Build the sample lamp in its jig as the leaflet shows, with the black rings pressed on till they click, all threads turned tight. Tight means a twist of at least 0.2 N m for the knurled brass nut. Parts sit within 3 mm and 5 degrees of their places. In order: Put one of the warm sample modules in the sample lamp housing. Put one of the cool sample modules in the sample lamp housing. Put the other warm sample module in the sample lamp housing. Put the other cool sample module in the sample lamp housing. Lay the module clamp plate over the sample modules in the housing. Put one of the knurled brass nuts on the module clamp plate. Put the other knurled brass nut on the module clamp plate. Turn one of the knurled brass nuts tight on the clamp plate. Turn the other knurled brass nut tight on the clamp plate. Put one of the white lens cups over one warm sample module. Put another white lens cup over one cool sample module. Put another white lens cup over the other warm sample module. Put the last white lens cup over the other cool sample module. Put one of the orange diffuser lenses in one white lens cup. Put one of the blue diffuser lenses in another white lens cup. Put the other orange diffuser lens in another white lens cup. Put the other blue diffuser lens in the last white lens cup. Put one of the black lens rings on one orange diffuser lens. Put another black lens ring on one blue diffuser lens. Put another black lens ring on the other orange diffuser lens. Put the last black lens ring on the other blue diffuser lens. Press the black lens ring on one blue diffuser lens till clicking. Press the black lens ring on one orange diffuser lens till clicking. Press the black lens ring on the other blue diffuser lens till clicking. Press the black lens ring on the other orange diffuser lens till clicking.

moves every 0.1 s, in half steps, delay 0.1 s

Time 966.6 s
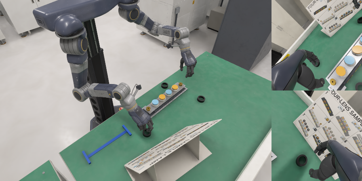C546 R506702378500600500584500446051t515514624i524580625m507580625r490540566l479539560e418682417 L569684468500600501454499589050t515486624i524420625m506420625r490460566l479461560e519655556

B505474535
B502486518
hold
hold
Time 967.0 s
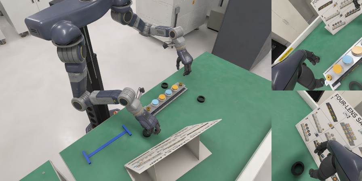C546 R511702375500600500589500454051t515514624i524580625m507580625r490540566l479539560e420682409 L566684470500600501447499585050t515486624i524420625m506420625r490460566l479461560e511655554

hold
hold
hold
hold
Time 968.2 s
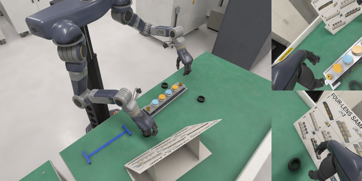C546 R504699370500600500588500453059t514510624i524584625m507584625r490540566l479539560e420682417 L566684471500600501447499585050t515486624i524420625m506420625r490460566l479461560e511655554

R424496436
R422498434500502500500
R420500434
R420500434500502502500
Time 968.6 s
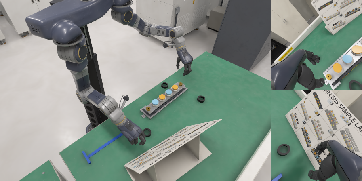C546 R487698356501600500587499452060t514509624i524584625m507584625r490540566l479539560e422682420 L566684471500600501447499585050t515486624i524420625m506420625r490460566l479461560e512655554

R422500432500504502500
R426500430
R430500428500502500500
R442500420500502500500
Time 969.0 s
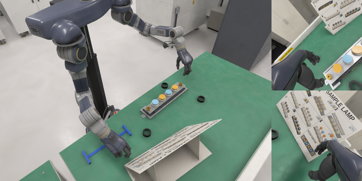C546 R471698341500600500587500450060t514509624i524584625m507584625r490540566l479539560e418682411 L566684471500600501447499585050t515486624i524420625m506420625r490460566l479461560e512655554

R460500411500502500500
R487498406500502500500
R511498406500504500500
R538500411
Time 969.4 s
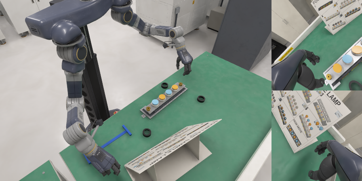C546 R464698321500600501586501449060t514509624i524584625m507584625r490540566l479539560e411677392 L566684471500600501447499585050t515486624i524420625m506420625r490460566l479461560e512655554

R556502420498502500500
R564510428498504500500e516462426
R564522432e524464435
R552538445498502498500e529474453
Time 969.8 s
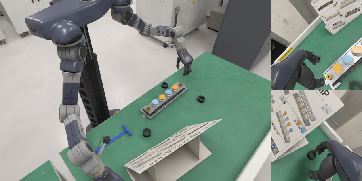C546 R477700302499600501585501447060t514509624i524584625m507584625r490540566l479539560e414668374 L566684471500600501447499585050t515486624i524420625m506420625r490460566l479461560e511655554

R539550459498502498500
R523550477
R510544494498502500500
R502528502
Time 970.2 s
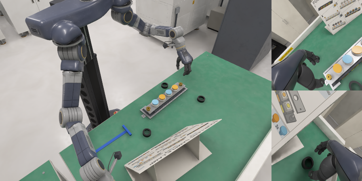C546 R484710294500600501584501446060t514509624i524584625m507584625r490540566l479539560e419666370 L566684471500600501447499585050t515486624i524420625m506420625r490460566l479461560e511656554

hold
hold
hold
hold
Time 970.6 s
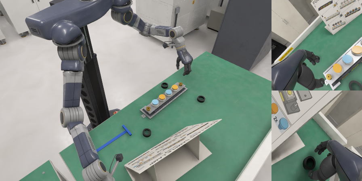C546 R484713294500600500584501445060t514509624i524584625m507584625r490540566l479539560e419666371 L566684471500600501447499585050t515486624i524420625m506420625r490460566l479461560e511656554

hold
R500498502
R500498504
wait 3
R500512500
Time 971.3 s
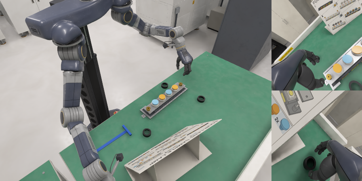C546 R484713295500600500584501445060t514509624i524584625m507584625r490540566l479539560e419666371 L566684471500600501447499585050t515486624i524420625m506420625r490460566l479461560e512655554

R500526498
R498532500498500498500
R498532500t501503500i500497500m500497500
R498528500t501508500i499497500r500500499l500500499
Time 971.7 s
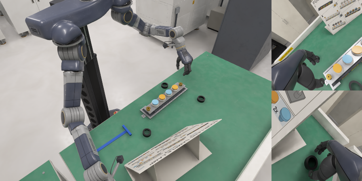C546 R484719294500600500584500446060t514509624i524584625m507584625r490540566l479539560e420667372 L566684471500600501447499585050t515486624i524420625m506420625r490460566l479461560e512656554

R500522502t500503500i500497500r499500500l500501500
R498512502t500509499i499496499m499496499r500500499l500500499
Rt500498500i500499500m499500500r500500501l501500500
Ri500501500m500501500
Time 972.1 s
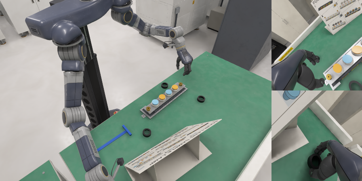C546 R485723294500600500584500446048t515517624i523580625m506580625r490540565l478539559e421667372 L566684471500600501447499585050t515486624i524420625m506420625r490460566l479461560e512655554

Rt500502500i500496500m500496500
Ri500495500
Rm500495500
Rt500499500i500501500m500501500
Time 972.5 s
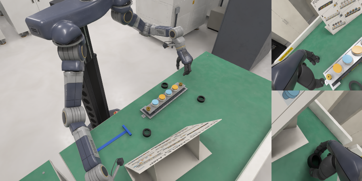C546 R484723294500600500584499446045t515517624i524577625m506577625r490540566l479539559e421667372 L566684471500600501447499585050t515486624i524420625m506420625r490460566l479461560e512656554

Rt501512498i500495499m500495499r500500498l500500499
Rt502525494i499488498m500489497r500500497l500500498
Rt503534490i499483497m500484495l500500497
Rr500500497
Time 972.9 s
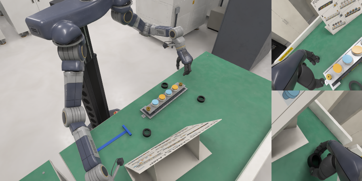C546 R484723294500600500584499446042t515520624i524576625m506576625r490540564l479539557e421668372 L566684471500600501447499585050t515486624i524420625m506420625r490460566l479461560e512656554

Rt503533490i498482496m499483495r500500497l501500497
Rr500500497
Rr500500497l501501498
R500494502r500500497l500500498
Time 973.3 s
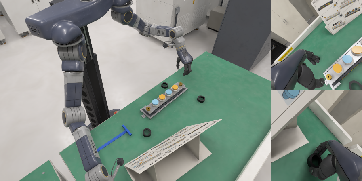C546 R484723294500600500584499446041t515519624i524576625m505575625r490540560l479539554e421668372 L566684471500600501447499585050t515486624i524420625m506420625r490460566l479461560e512655554

R500478502
R498456502r500501498l500501498
R498434502
R496418502e488486484
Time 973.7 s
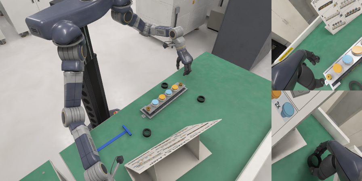C546 R485714294500600499584499445041t515519624i524576625m505575625r491541558l479540552e420667372 L566684471500600501447499585050t515486624i524420625m506420625r490460566l479461560e512655554

R488408506t502533490r499501499l500501499
R472410515
R447432529
R423460542r500501499
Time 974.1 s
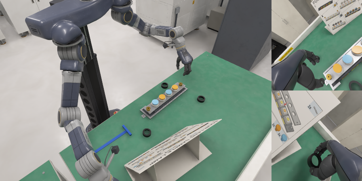C546 R478696297500600499584499445041t515519624i524576625m505575625r490541557l479541551e415666372 L566684471500600501447499585050t515486624i524420625m506420625r490460566l479461560e511655554

R409484549
R407496553e466528559
R414502560
R430502572
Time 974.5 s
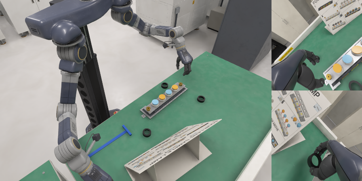C546 R459694309501600499584499445041t515519624i524576625m505575625r490542556l479541551e408673386 L566684471500600501447499585050t515486624i524420625m506420625r490460566l479461560e511655554

R472500585
R515502594e540532575
R541502595
R555502593
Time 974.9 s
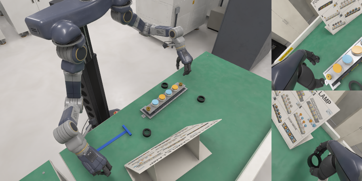C546 R459694328501600499584499445041t515519624i524576625m505575625r490542556l479541551e414680403 L566684471500600501447499585050t515486624i524420625m506420625r490460566l479461560e512655554

R559500590
R556500588
R554500589
R556500588
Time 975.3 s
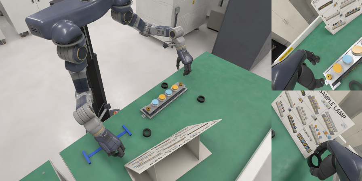C546 R472694348500600499584499445041t515519624i524576625m505575625r490542556l479541551e422682420 L566684471500600501447499585050t515486624i524420625m506420625r490460566l479461560e512655554

R556500588
R556500588
R556500586e510486568
R554500587e506484562
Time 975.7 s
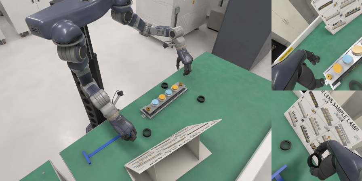C546 R486694368500600499584500445041t515519624i524576625m505575625r490542556l479541551e426680436 L566684471500600501447499585050t515486624i524420625m506420625r490460566l479461560e512655554

R554500587e497484554
R556500586e491484542
R556500586e489486532
R554500587e491490524
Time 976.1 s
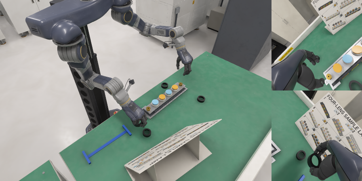C546 R499694387500600499584500445041t515519624i524576625m505575625r490542556l479541551e424677447 L566684471500600501447499585050t515486624i524420625m506420625r490460566l479461560e512655554

R554500587e503486532
R554500587e511480540
R556500586e515480538
R556500586
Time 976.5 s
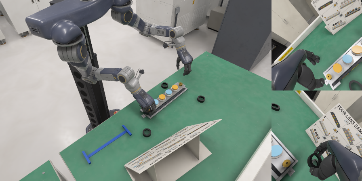C546 R511694407500600499584500446041t515519624i524576625m505575625r490542556l479541551e426673454 L566684471500600501447499585050t515486624i524420625m506420625r490460566l479461560e512655554

R554500587
R554500587
R554500587
R554502585t502530491i498484497m501486496r500501499
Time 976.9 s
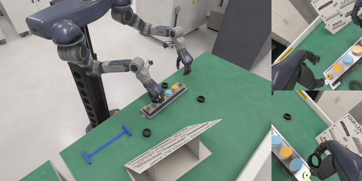C546 R524694426500600499584500446041t515519624i524576625m505575625r490542556l479541551e431667463 L566684471500600501447499585050t515486624i524420625m506420625r490460566l479461560e512655554

R548510577t501527493i498486498m501488497l500501500
R540520565t501525494i499487498
R525532543502500498500t501524494m500489497
R513538520
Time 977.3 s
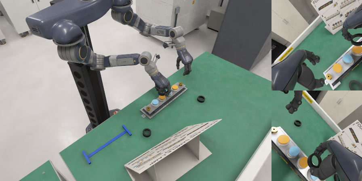C546 R534699441500600499584500446042t514519624i524576625m507576625r490543556l478542551e435663467 L566684471500600501447499585050t515486624i524420625m506420625r490460566l479461560e512655554

R502524506t502524494
hold
R496500500
Rt503525494m500488497
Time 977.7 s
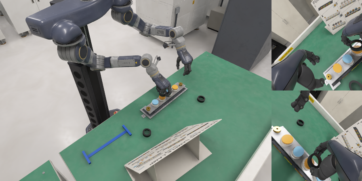C546 R534702441500600500584500445042t514519624i524576625m507576625r490543556l478542551e435663467 L566684471500600501447499585050t515486624i524420625m506420625r490460566l479461560e512655554

Rt504529492i498485497m500486496
Rt503527493i498486497m500487496
R498498496t502524494i498487497m499489497
hold
Rt503526494m500488497e502504494
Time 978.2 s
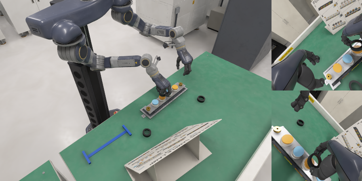C546 R534702441500600500584500446042t515519624i523576625m506576625r490543556l478542551e435663467 L566684471500600501447499585050t515486624i524420625m506420625r490460566l479461560e512655554

R496498498t503529492i499485497m500486496
Rt503532490i498483496m500485495
Rt503534489i498482496m500484495
R496502502
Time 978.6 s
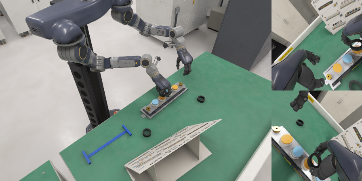C546 R534702441500600500584500445041t515519624i523576625m506575625r490543556l478542551e435664466 L566684471500600501447499585050t515486624i524420625m506420625r490460566l479461560e512655554

R496510504498500502500
R496516502496500502500t503530491i499484497m499486496
R496520500t502524494i499488498m499489497
R498522500
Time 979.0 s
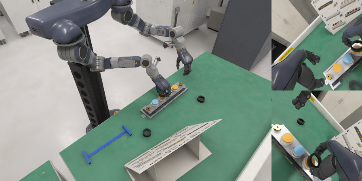C546 R534705441499600498584500445041t515519624i524576625m506576625r490543556l478542551e434665465 L566684471500600501447499585050t515486624i524420625m506420625r490460566l479461560e512655554

R498520498
R498516498
R498510500
R498504500
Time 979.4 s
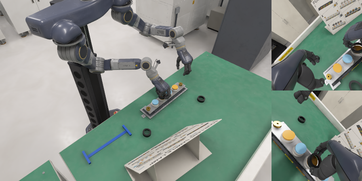C546 R534709442499600498584500445042t515519624i524576625m506576625r490543556l478542551e434666464 L566684471500600501447499585050t515486624i524420625m506420625r490460566l479461560e512655554

Rt502525494i498486498m500488497
R496500498t503529492i498484497m500486496
Rt503532490i498483496m500485495
Rt502525494i499487497m500489497
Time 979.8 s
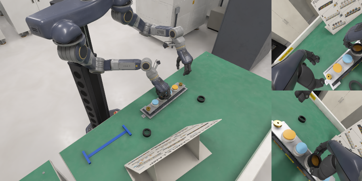C546 R534710441499600498584500445041t515519624i523576625m506575625r490543556l478542551e434666464 L566684471500600501447499585050t515486624i524420625m506420625r490460566l479461560e512655554

R498498500t502524494
R498502500
R498506500
R498508498t502528493i499486497m500488497
